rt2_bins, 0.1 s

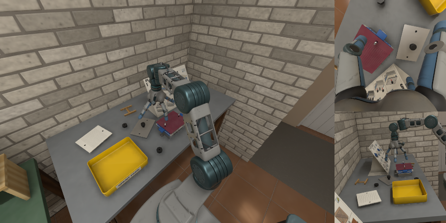R 496 -276 164, 1 0 -100, 100 -7 1, 156, tips 0 -88 158, 124 0 138, 0 86 159, -124 0 138. Base. Camera 1 105 704, 55 -51 -66, -69 -73 0

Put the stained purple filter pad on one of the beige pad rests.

0 116 115 127 128 128 132 1 128 128 128 128 128 128 128 128 128 128 128 128 128 128 128
